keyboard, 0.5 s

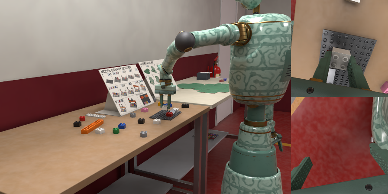R 872 763 1928, 28 96 -7, -84 21 -51, 110. L 109 372 1649, 0 100 0, -90 0 44, 31. Base. Camera 1301, 0 19 98, 100 1 0

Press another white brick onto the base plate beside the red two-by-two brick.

L> d4 f16 s18 q1 x12
